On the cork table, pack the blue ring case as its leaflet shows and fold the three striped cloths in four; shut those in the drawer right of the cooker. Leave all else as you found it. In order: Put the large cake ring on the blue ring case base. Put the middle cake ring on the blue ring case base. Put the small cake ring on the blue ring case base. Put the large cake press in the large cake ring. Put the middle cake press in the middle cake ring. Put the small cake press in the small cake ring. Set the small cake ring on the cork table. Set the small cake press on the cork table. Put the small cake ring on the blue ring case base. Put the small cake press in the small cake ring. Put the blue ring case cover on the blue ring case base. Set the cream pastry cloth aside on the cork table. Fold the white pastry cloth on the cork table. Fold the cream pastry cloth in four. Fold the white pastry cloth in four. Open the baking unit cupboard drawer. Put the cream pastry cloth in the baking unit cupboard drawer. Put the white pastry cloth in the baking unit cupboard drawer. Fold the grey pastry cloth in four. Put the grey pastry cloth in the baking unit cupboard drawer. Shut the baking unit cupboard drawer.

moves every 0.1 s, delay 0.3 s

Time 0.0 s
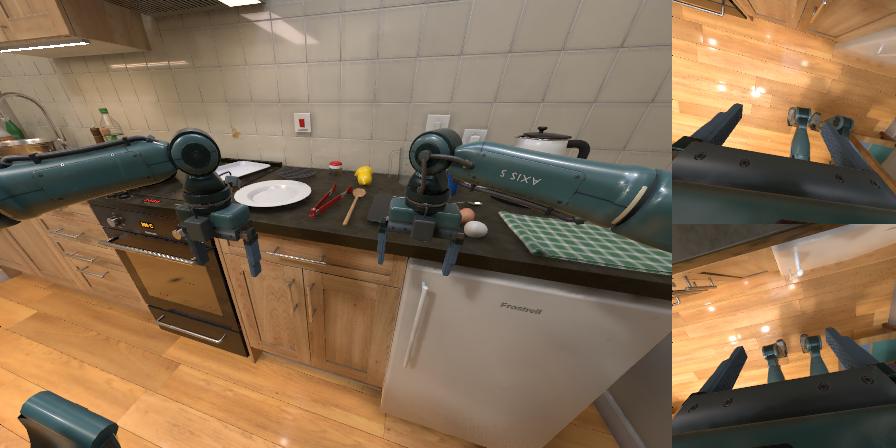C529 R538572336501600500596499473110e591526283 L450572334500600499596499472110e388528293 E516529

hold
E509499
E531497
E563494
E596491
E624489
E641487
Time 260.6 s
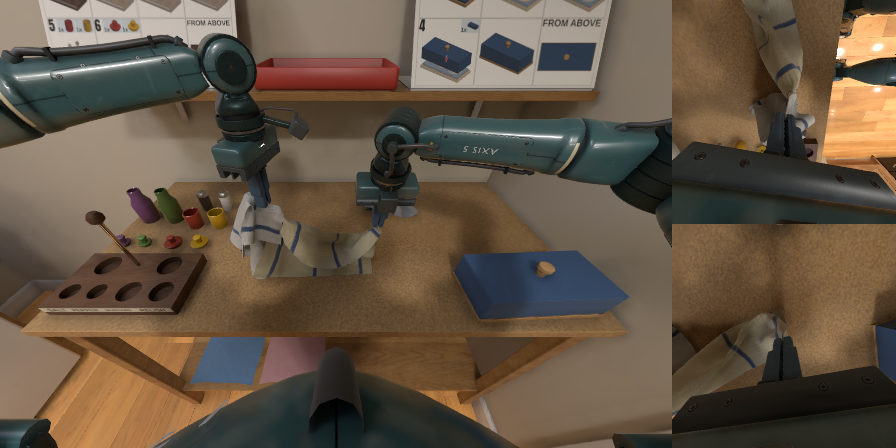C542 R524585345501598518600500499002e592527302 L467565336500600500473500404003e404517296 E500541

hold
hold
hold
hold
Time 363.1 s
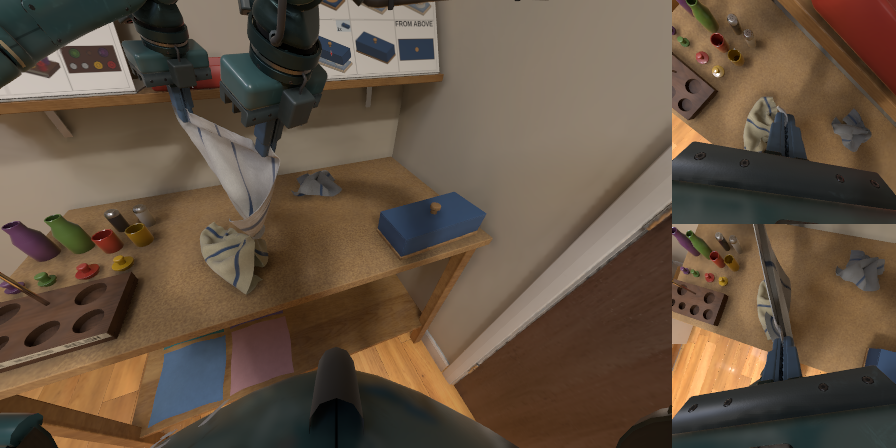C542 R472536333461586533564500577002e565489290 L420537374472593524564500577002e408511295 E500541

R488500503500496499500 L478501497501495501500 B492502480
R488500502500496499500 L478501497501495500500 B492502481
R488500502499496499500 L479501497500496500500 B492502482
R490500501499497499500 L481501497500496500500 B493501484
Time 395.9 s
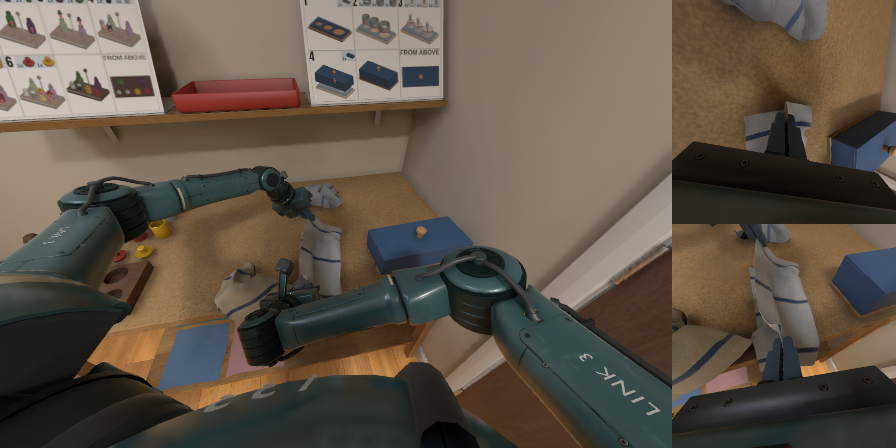C542 R484618326518561577596472500002e546561288 L482620390547584526588455484002e411556318 E519541

R493510499493497501500 L493510498
R493510499493497500500 L493510498
R494509499492497500500 L493509499
R495508499493497501500 L494507499
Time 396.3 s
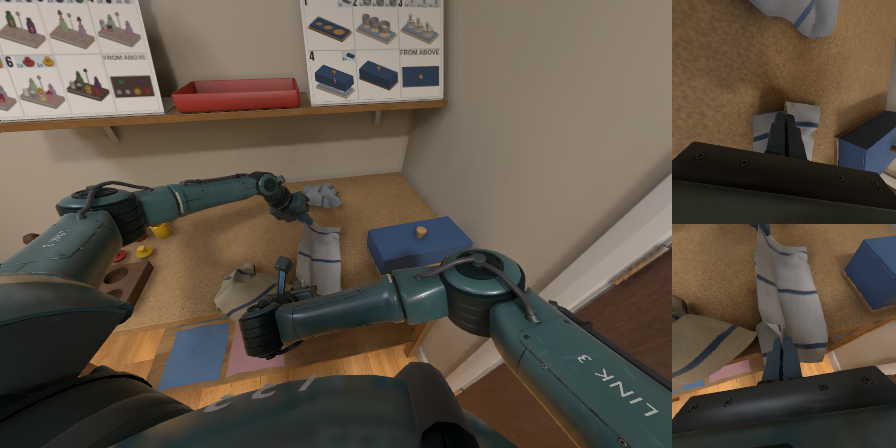C542 R481623325514570570596473507002e546562288 L479624389547584526588455484002e410558316 E519541

R497506499495498501500 L497506499
R499504500e500506498 L498504499
hold
R500500500
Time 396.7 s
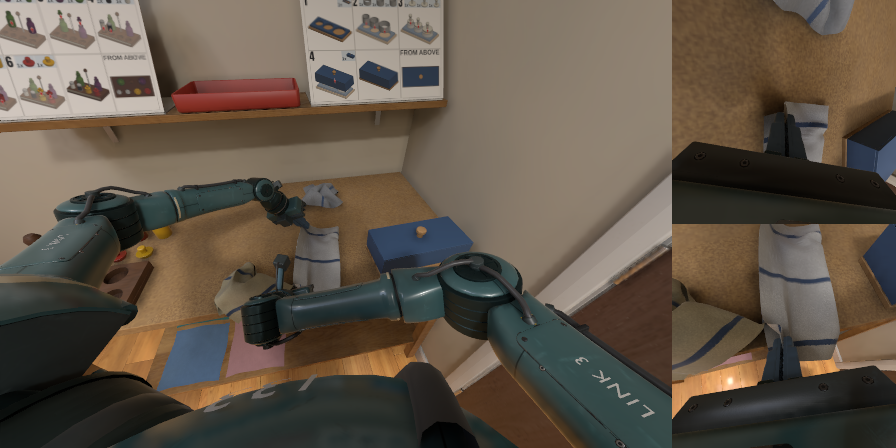C542 R479626325511576564596475513002e546563287 L477628389547584526588455484002e409559316 E519541

hold
hold
hold
R499499499500500500520 L499498500500500500520
R498498498500500500521 L498497499500500500521
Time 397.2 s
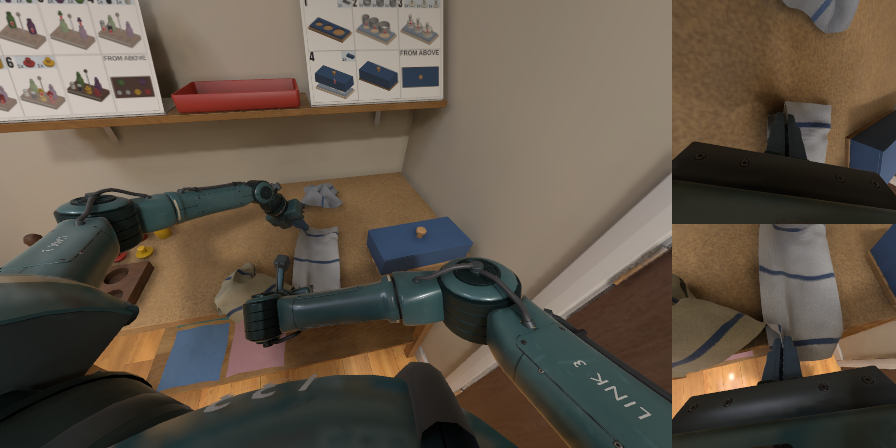C542 R479627325511577563596475514002e546565287 L476629388547584526588455484002e409559315 E519541

R497496496e499505498 L495495498
R496494495500500499511e499508497 L493494497500500500511
R496493493e499508497 L492491497
R494491492e498510496 L491490496
R495490493e499510496 L490489496
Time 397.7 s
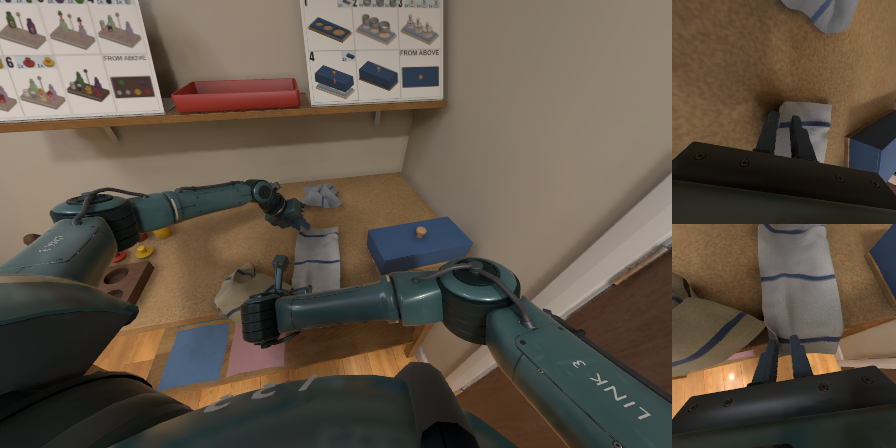C542 R478626324511577563596475514025e545566286 L475628388547584526588455484024e407558314 E519541

R496488494e499506497 L490488496
R498485496e501500500 L492485497
R500482497501500500503 L493482497500500500504
R502480499 L493480497
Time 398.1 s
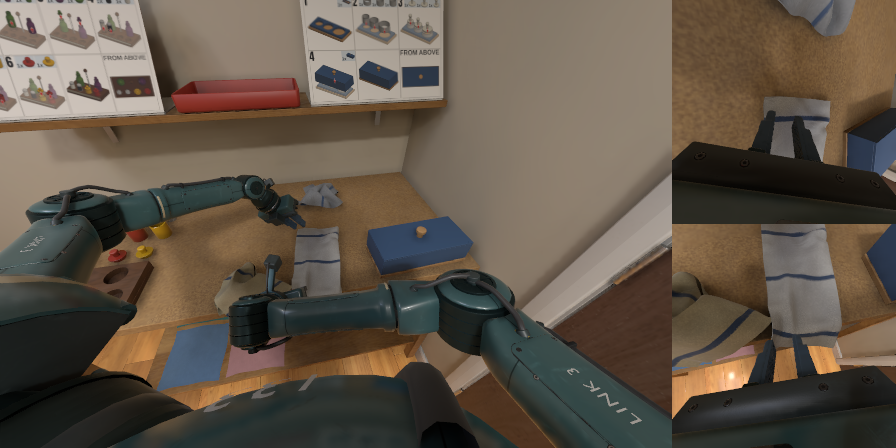C542 R476622321511577563596475514025e545570285 L471623386547584526588455484024e403555312 E519541

R503478500e503485506 L493479497
R503478500e503483506 L494478497
R502478500e503482506 L494478497
R502480500e502484505 L494481498
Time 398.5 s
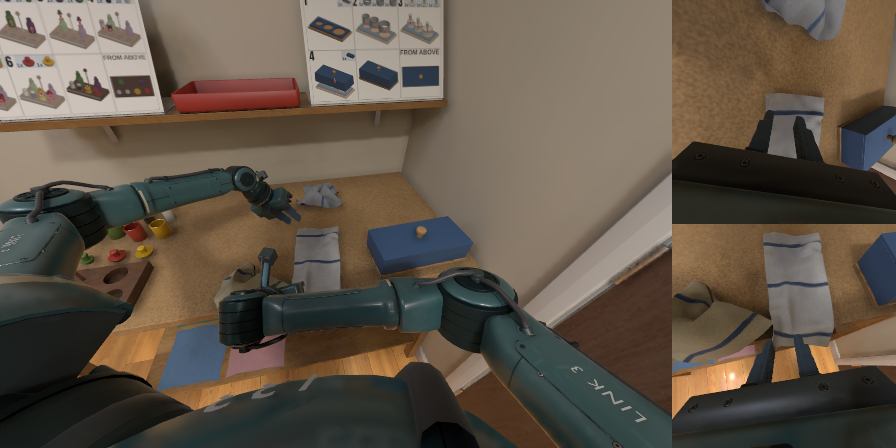C542 R476614320511577563596475514028e545566287 L468615385547584526588455484028e399552310 E519541

R502482500500500500503e502483505 L496484498
R502487500e501484504 L497488499
R501493500e501487503 L498493499
R500497500 L499497499
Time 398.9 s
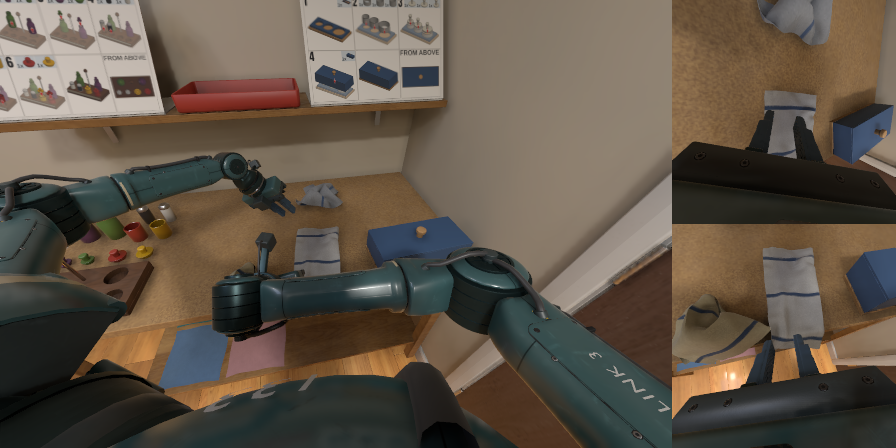C542 R477605319511577563596475514028e547559289 L465607384547584526588455484028e396549308 E519541

hold
hold
hold
R508493503499501502500 L503499500501507502503
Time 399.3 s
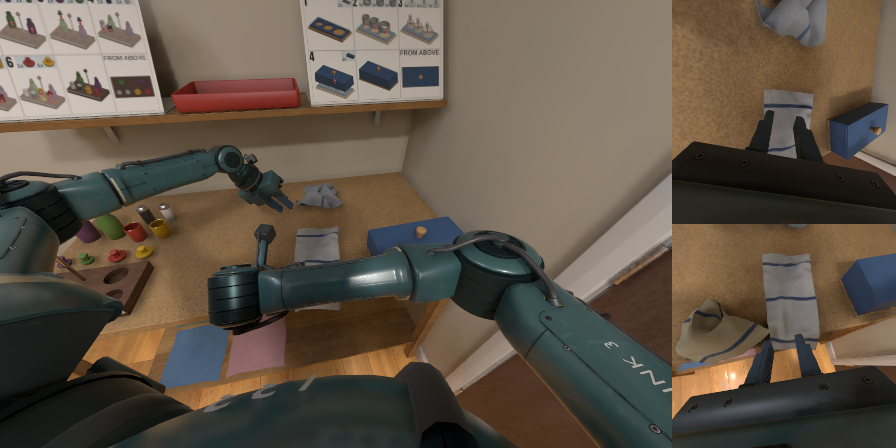C542 R477602320511577563596475514031e547555290 L465604383547584526588455485028e396548308 E519541

R516485506497502503500 L505497499502513504504
R520482508497502503500 L507496499503515504500
R519482508497502502500 L506497499503515504500
R519482507497502502500e521487502 L506497499502515504500
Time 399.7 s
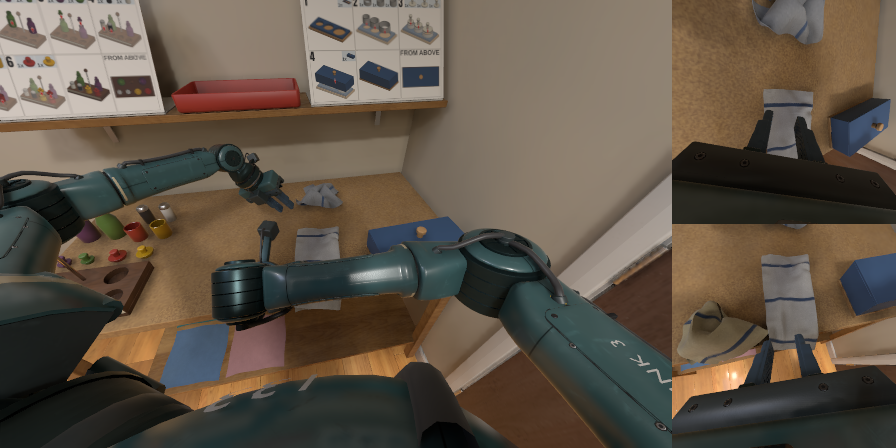C542 R479600320510578562596477513031e548555290 L465603383547585524588457478032e396548308 E519541

R520482508497502503500e523482502 L506496499502515505503
R520483508498502503500e523484501 L506496499503514505500
R519482508498502503500e520487500 L506497498502514505500
R518482507497502503500e519490499 L505497499502515504500
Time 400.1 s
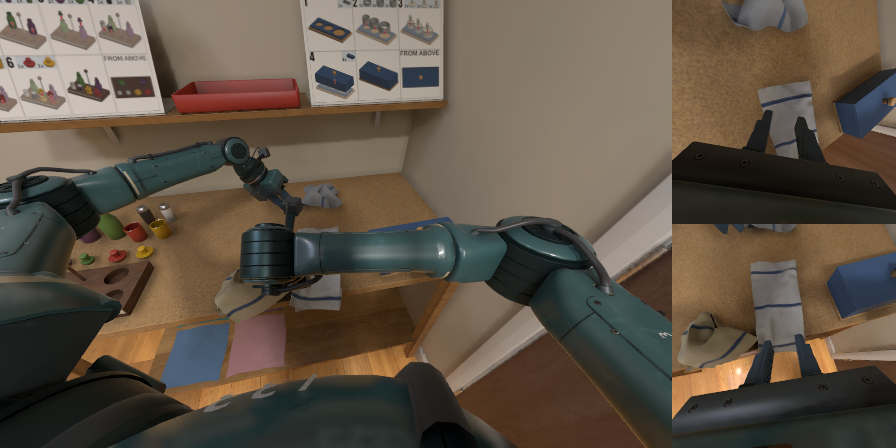C542 R489592324509581558598481511031e560549291 L468602383546587516582465455035e401549312 E519541

R519482507497502503500e519494498 L505497499502515504503e511496509
R519482507497501503500 L505496499502515505500
R519483507497501502500 L506496499503515505500
R519483508497502502500 L506497499503514504500
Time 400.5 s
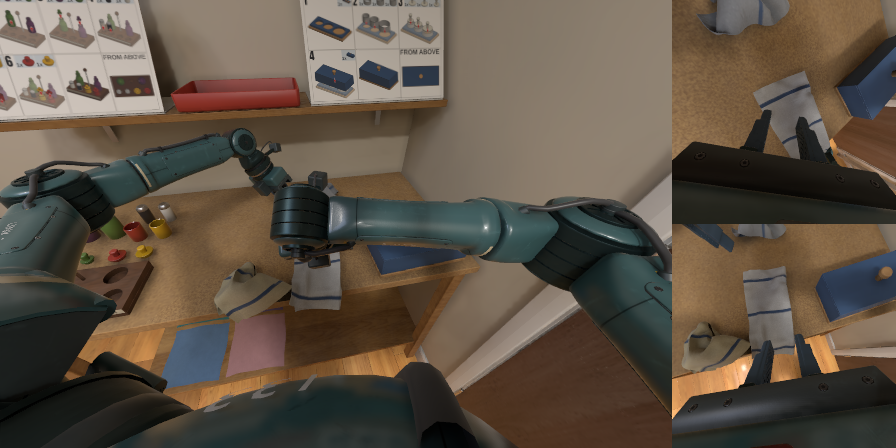C542 R497584327507584554599486509031e569544291 L470600382543590509572471437038e405547315 E519541

R519482508497502503500 L505497499502514504500
R520482508497502503500 L505497499502515505500
R520483507498502503500 L506497500502515505504
R519482507498502502500 L506496500502515504500
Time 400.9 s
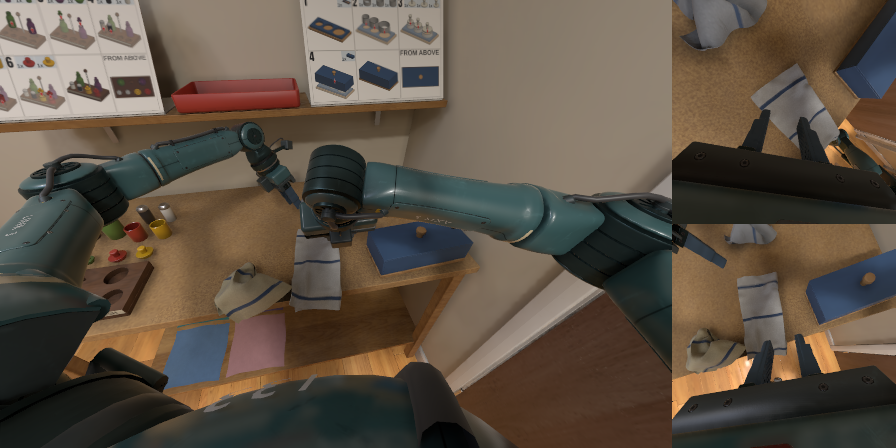C542 R504578330505586551599490508031e574542290 L473599382539592504560478423038e408547317 E519541

R519482508497502503500 L505496499502514504500
R519482508497502503500 L505497499503514504500
R519483507497502503500 L505497499503515505503
R517484506497502502500 L505497500502515505500
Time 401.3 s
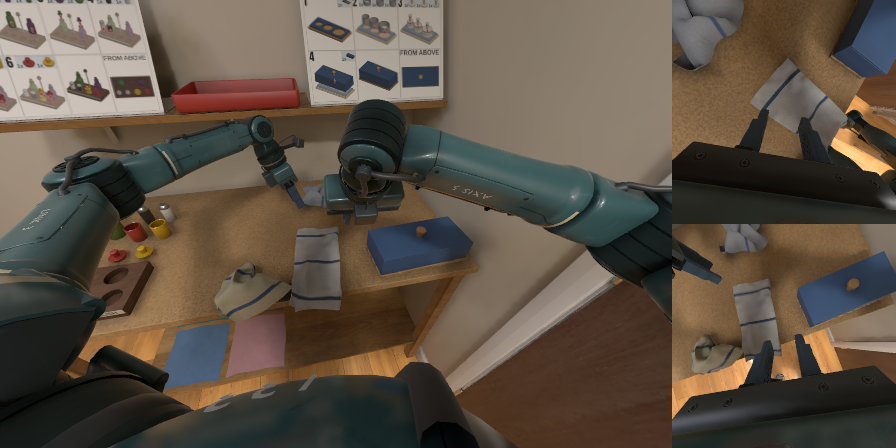C542 R513569334502588547600495505031e583538287 L475597382533594499541485410042e414546321 E519541

R514486506498502502500 L504496500502515504500
R510490504e505501498 L505497500502515504500
R506495502499500501500e503503499 L505497500503514505500
R503498501 L505497499503514505500
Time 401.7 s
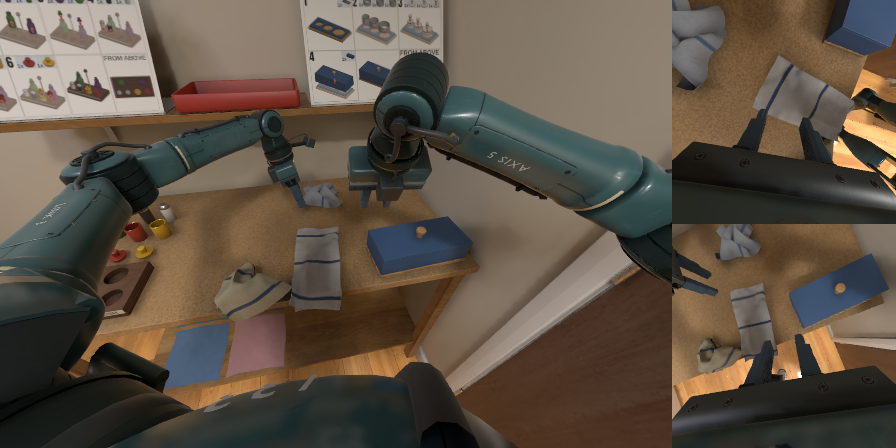C542 R520563336500590543600499502031e587536286 L477596382527596496523490403045e418545323 E519541

L503497499502514504503
L502498500501509502500
hold
hold
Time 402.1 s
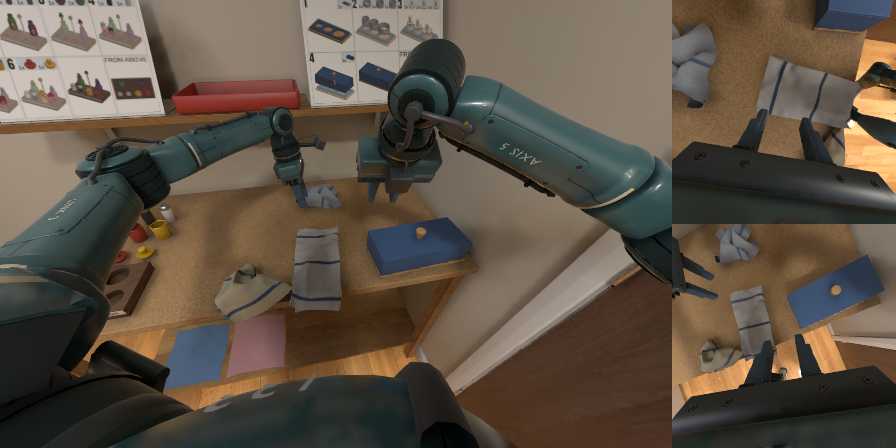C542 R522561337499591542600500502031e588537285 L479595381518598495500495400048e423543325 E519541

L501500500
hold
hold
hold
hold
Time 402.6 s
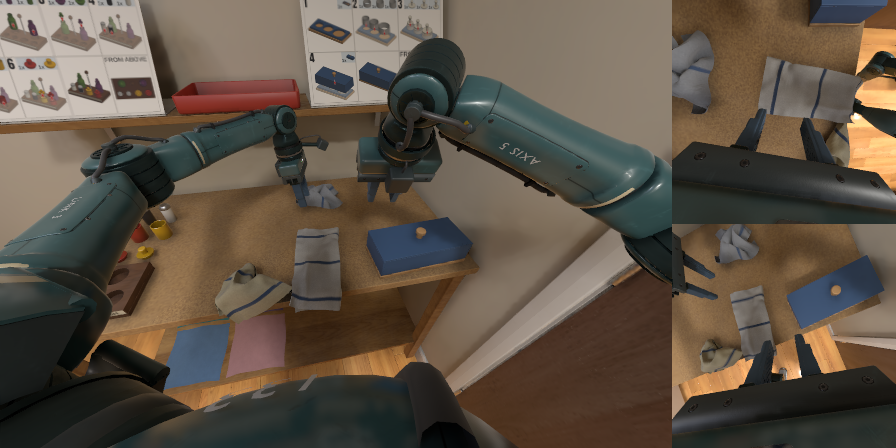C542 R522561337499591542600500502031e588537285 L479595381518598494497495400048e424543325 E519541

R500502500e500501500 L500502500e500499501
R500508500e500507500 L500507500e500504501
R501516501e500515500 L499515500e499514500
R501522501e500521500 L500522500e500522500
R500527500e500525500 L500527500e500525500
R500528500e500525500 L500527500e500524500
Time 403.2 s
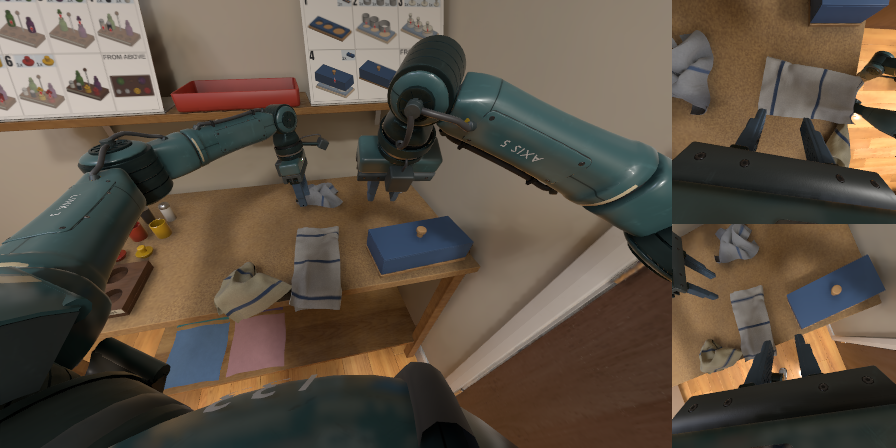C542 R522561337499591542600500502031e588536285 L480594381518598494497495400048e424542325 E519541

R500525500e500524500 L500524500e500524500
R500523500e500523500 L500523500e500524500
R500522499e499522500 L500522500e500522500
R500522500e499522500 L500522500e500522500
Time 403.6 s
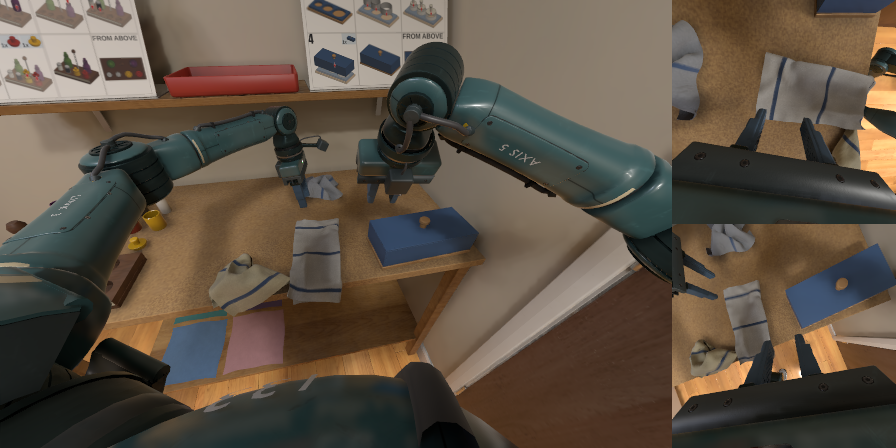C542 R522562337499591542600500502031e589538285 L479596381518598494497495400048e424544325 E519541

R500518500e499520501 L500518500e500522501
R500511500e498514501 L500512500e500515501
Le500505500
hold
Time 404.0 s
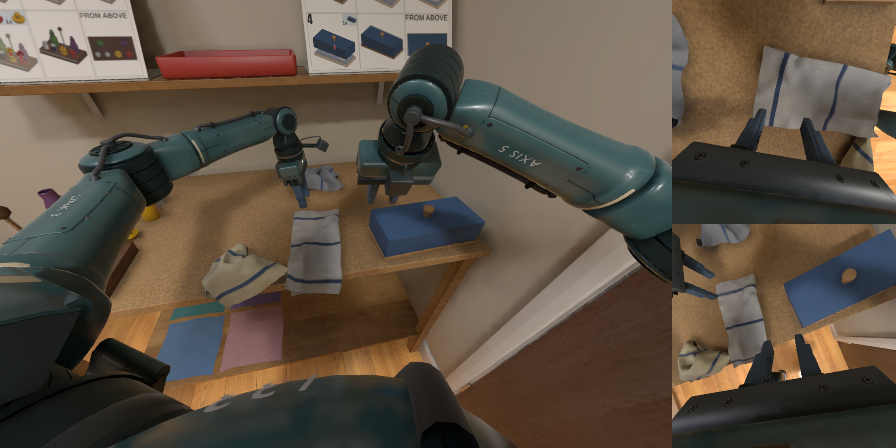C542 R522562337499591542600500502031e588538285 L479596381518598494497495400048e424543325 E519541

hold
hold
hold
L503505504
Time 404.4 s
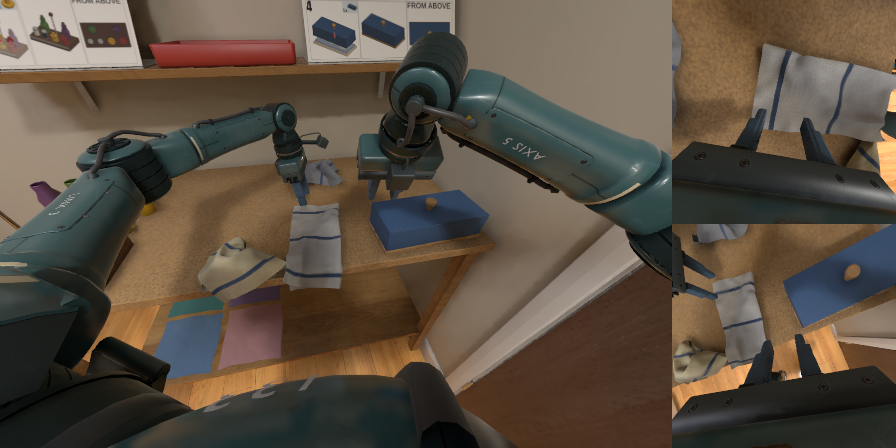C542 R522560337499591542600500502031e588536285 L479594381518598494497495400048e424541325 E519541

L506509508
L507511510500500501500
L507511511
L507511511
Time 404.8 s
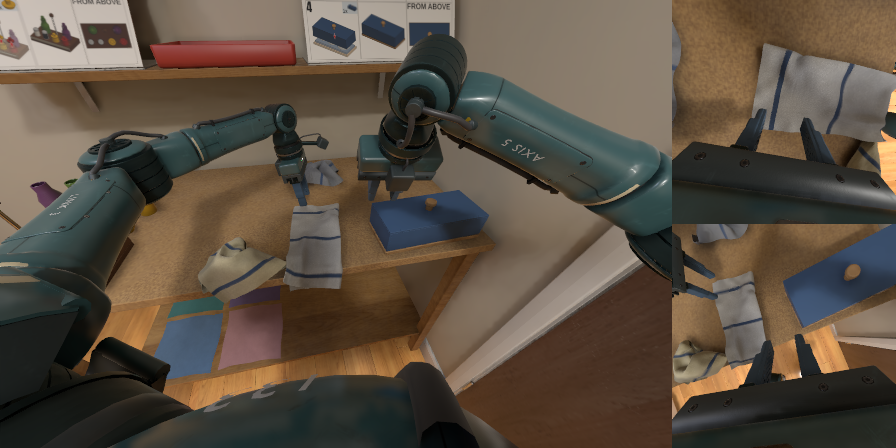C542 R522561337499591542600500502031e588536285 L480595383518598494497495400048e426542326 E519541

L507511510
L506510509
L505508507
L503506505
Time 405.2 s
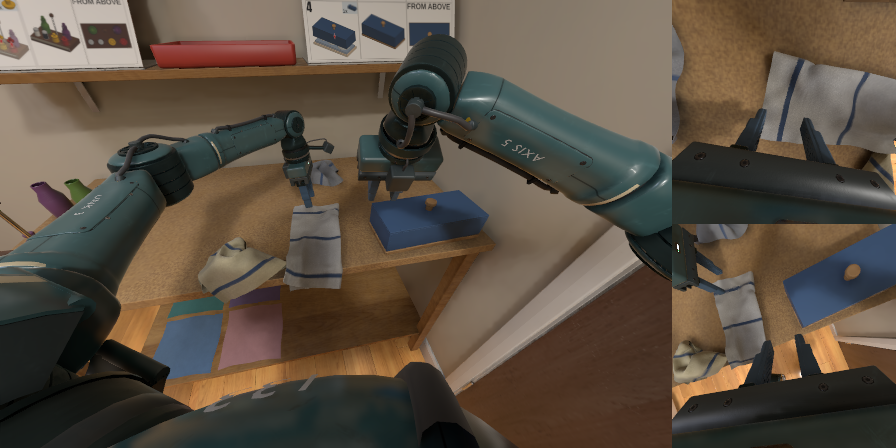C542 R522561337499591542600500502031e588536285 L483599387517598494497495400048e432544327 E519541

L502504503
L501502502
hold
hold
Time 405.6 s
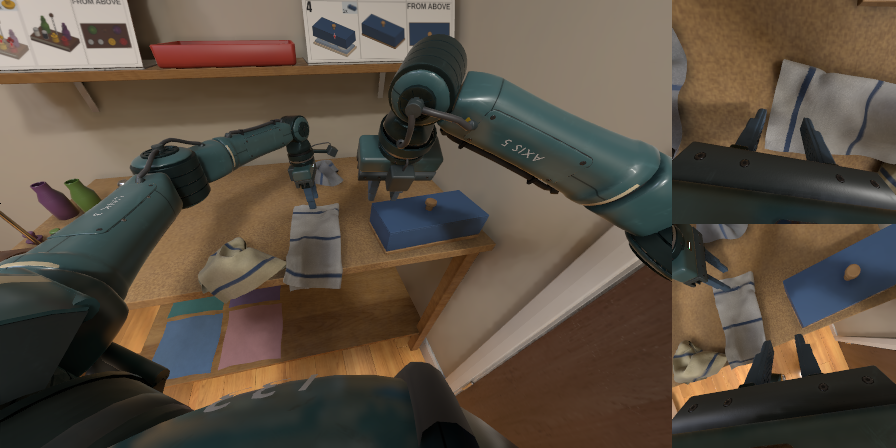C542 R522561337499591542600500502031e588536285 L485603390517598495497495400048e438546328 E519541

hold
L500504500
L500509499500500500503
L500511499
L500509499
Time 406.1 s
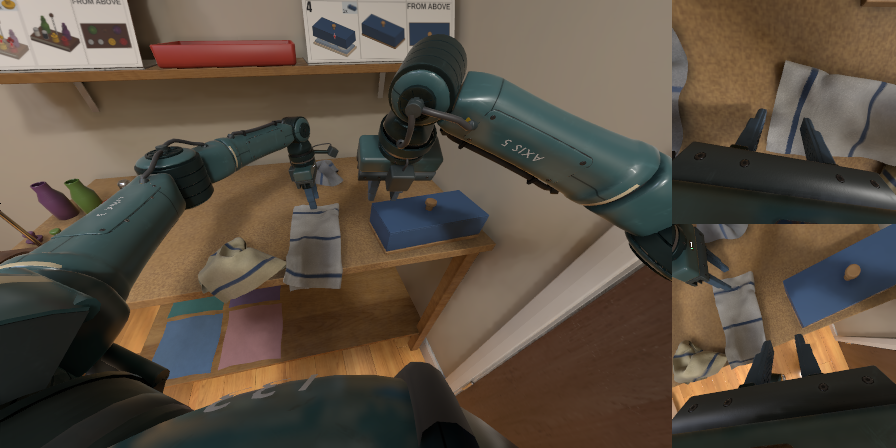C542 R522561337499591542600500502031e588536285 L485603390517598495497495400048e438546328 E519541

L500507499
L500506499
L500505500
hold
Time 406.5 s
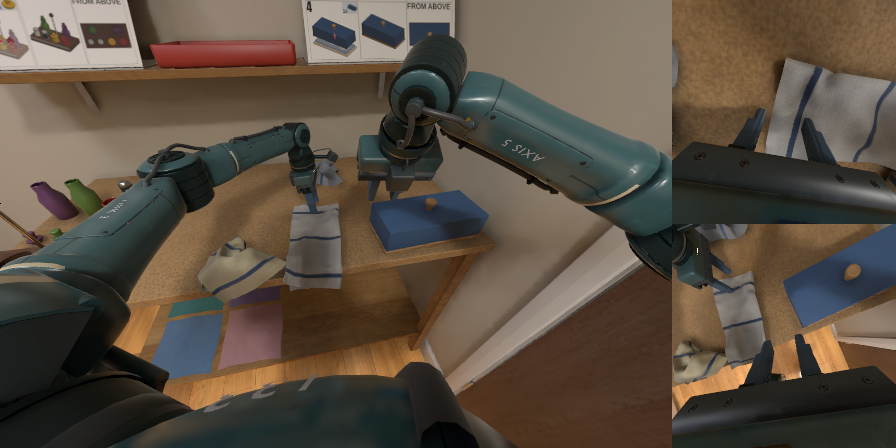C542 R522561337499591542600500502031e588536285 L485607390517598495497495400051e438547328 E519541

L500503500
hold
hold
L500503500499500500495
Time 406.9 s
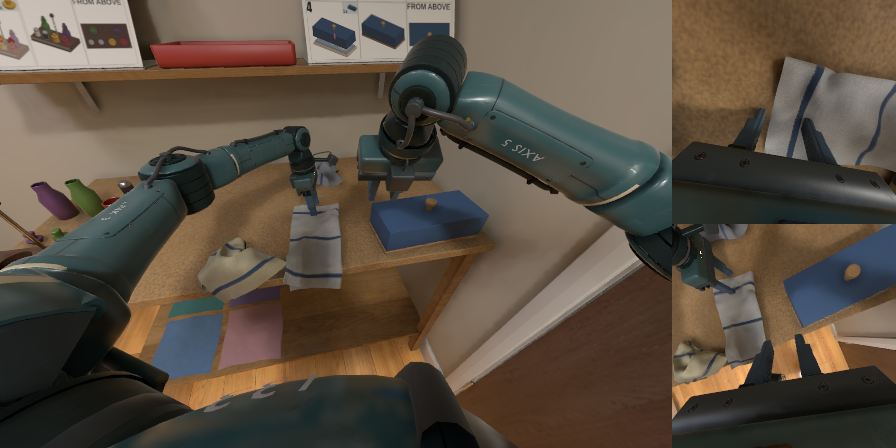C542 R522561337499591542600500502031e588536285 L485609390517598495497495400051e438548328 E519541

hold
L500503499499500500495
hold
L500503499499500500495
hold
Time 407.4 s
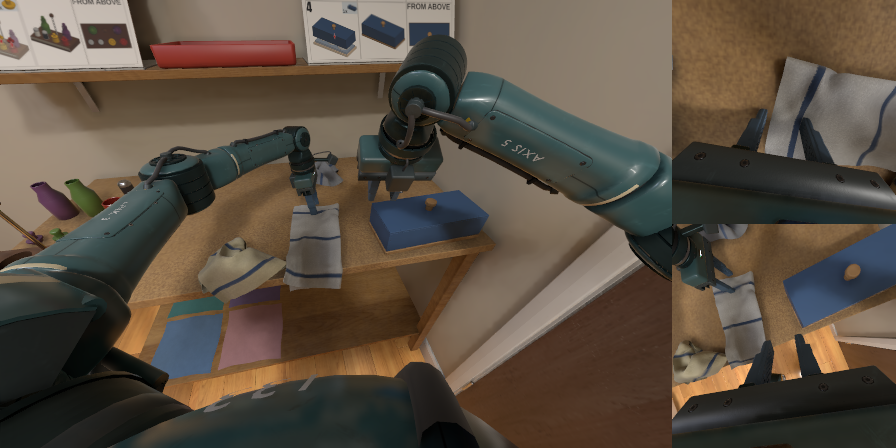C542 R522561337499591542600500502031e588536285 L485609390517598495497496400046e438548328 E519541

L500502499499500500495
hold
L500503499500500500497
hold
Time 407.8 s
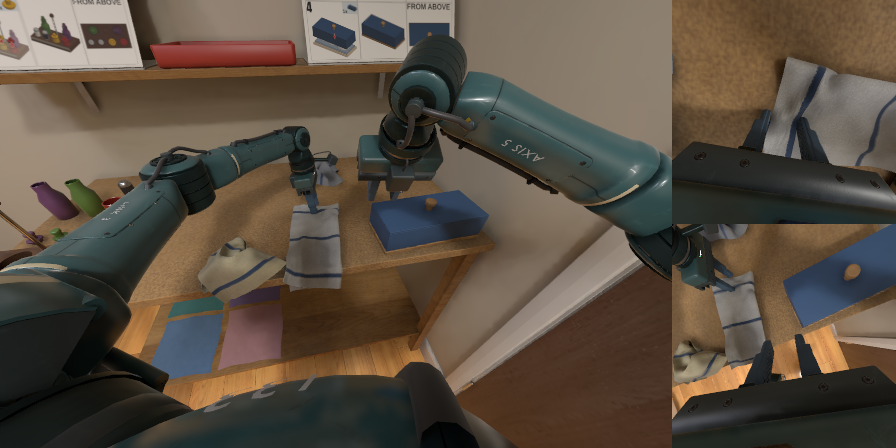C542 R522561337499591542600500502031e588536285 L485609390517598495498496400038e438548328 E519541

hold
hold
L500502500499500500495
hold
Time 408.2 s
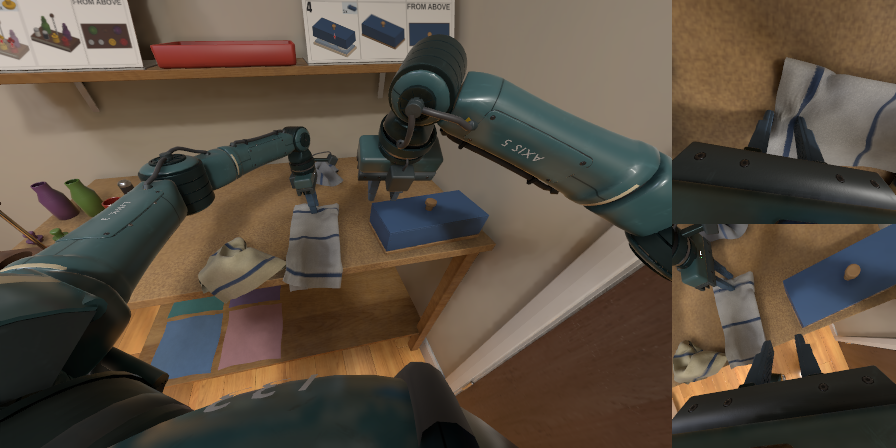C542 R522561337499591542600500502031e588536285 L485609390517598495497495400030e438549328 E519541

L500503501500500500495
hold
L500503501501500500495
hold
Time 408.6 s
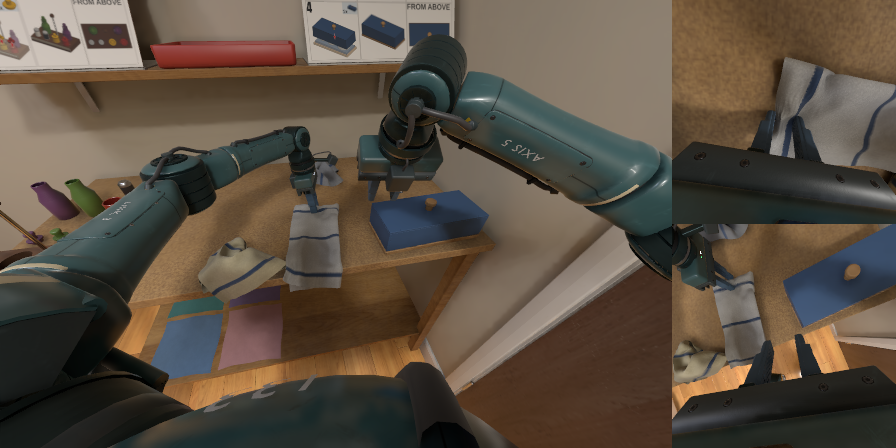C542 R522561337499591542600500502031e588536285 L485609390517598494498494400021e438549328 E519541

L500503501500500500497
hold
L500503501500500500496
hold
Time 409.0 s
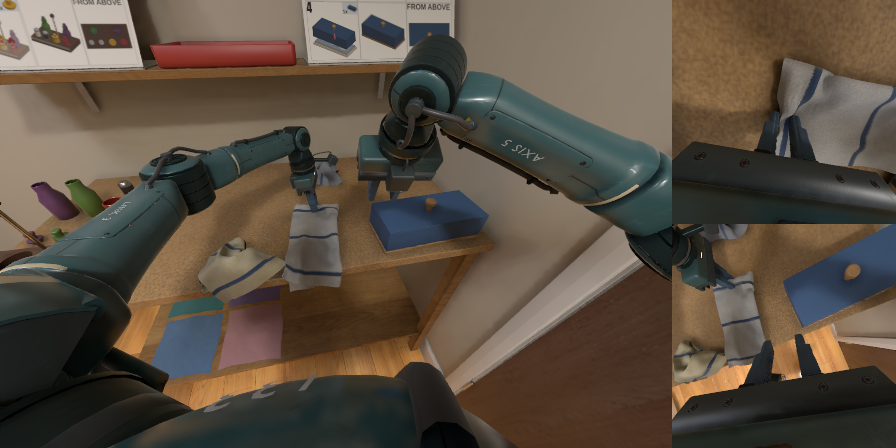C542 R522561337499591542600500502031e588536285 L485609390517598494497495400013e438549328 E519541

L499503501501500500497
hold
L500503501500500500497
hold
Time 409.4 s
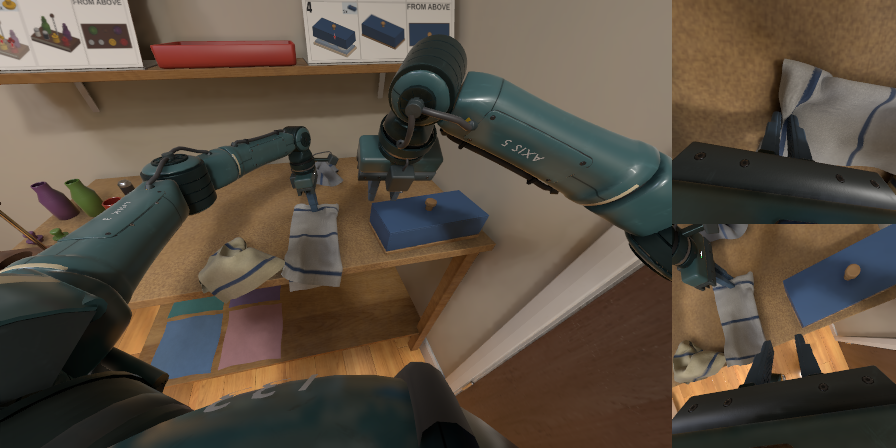C542 R522561337499591542600500502031e588536285 L485609390517598494497494400009e438548328 E519541

hold
hold
hold
L500503500500500500497
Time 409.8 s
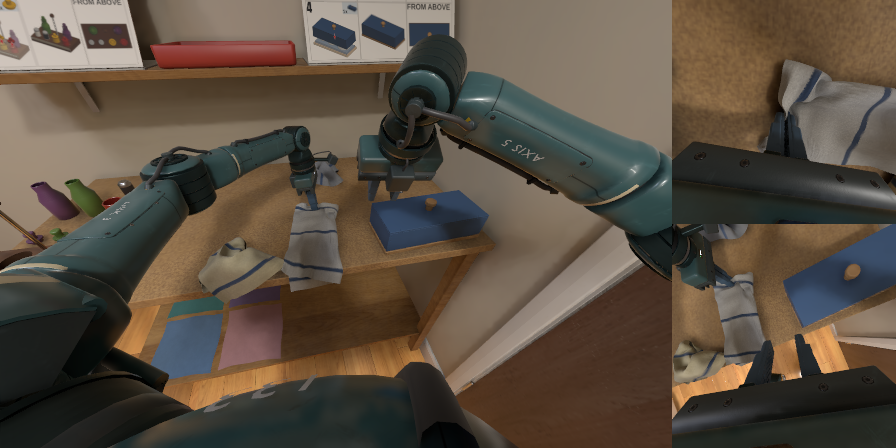C542 R522561337499591542600500502031e588536285 L485609390517598494497495400002e438548328 E519541

hold
hold
L500502499500500500505
L500498497501500501500
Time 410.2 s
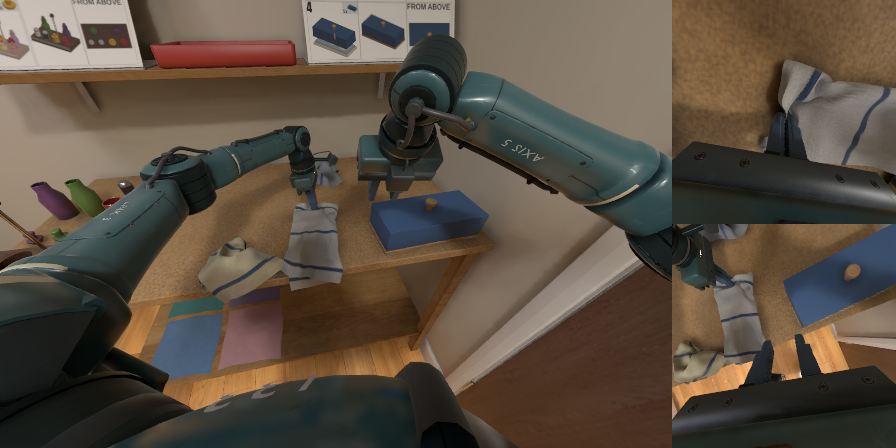C542 R522561337499591542600500502031e588536285 L485609390517598495497495400002e438548328 E519541

L500492495501499501500
L499487494502499501500
L499486494502499501500
L500487494502499501500
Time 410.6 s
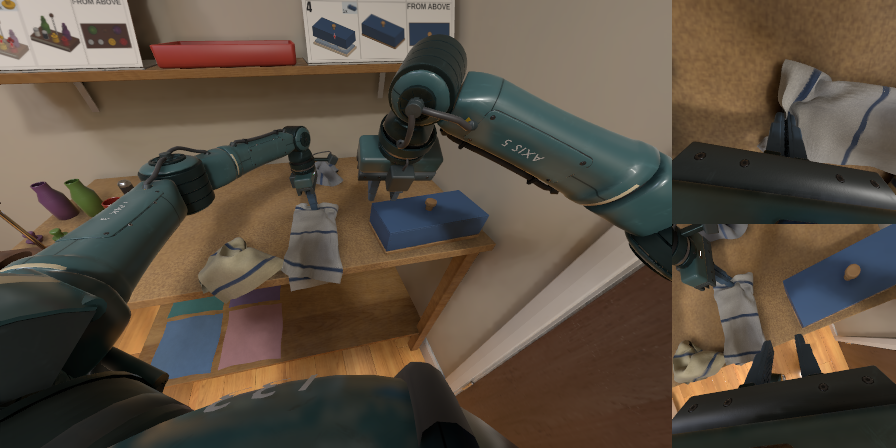C542 R522561337499591542600500502031e588536285 L485608389516599495497495400002e437548328 E519541

L500487495501499501500
L499488495501499501500
L499490496502499501500
L500492497
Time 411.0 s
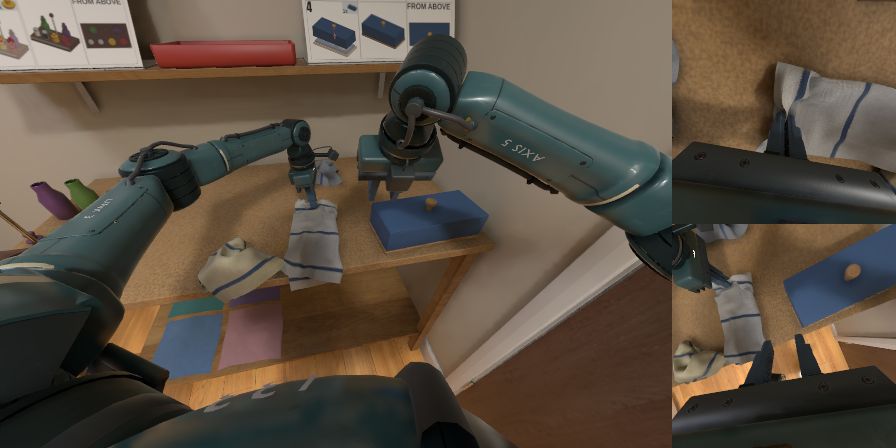C542 R522561337499591542600500502031e588536285 L485603387515599498499498400002e432546327 E519541

L500495498
L500498499
hold
hold
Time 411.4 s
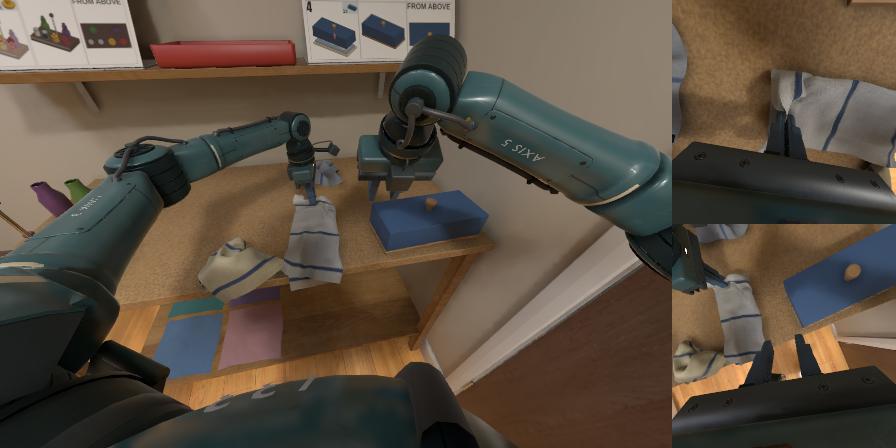C542 R522561337499591542600500502031e588536285 L485598385514599500500500400002e429544327 E519541

hold
hold
L500505501499501500500
L501511503498501499500
